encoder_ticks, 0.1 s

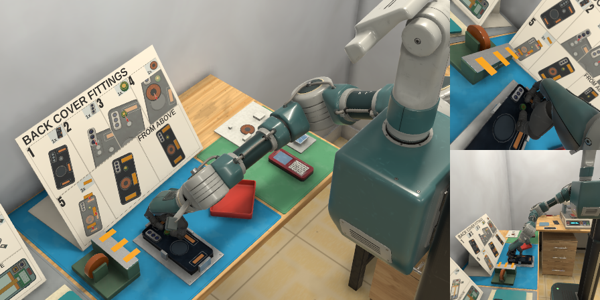R joints 60 8 -93 91 23 -76 82, 494 157 18, -1 0 -100, 98 18 -1, 10, tips 18 29 106, 18 64 108, 7 44 69, -10 41 62, -21 40 56. Torso joints 734. Base. Camera -302 811 1294, 48 -52 -70, -74 -67 -1
2725,2137,988,3082,2312,1184,2981,10,18,29,106,18,64,108,7,44,69,-10,41,62,-21,40,56,734,0,0,2048

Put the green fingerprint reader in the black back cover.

2725,2137,989,3082,2312,1184,2980,10,18,29,106,18,64,108,7,43,73,-10,40,65,-21,39,59,734,0,0,2048
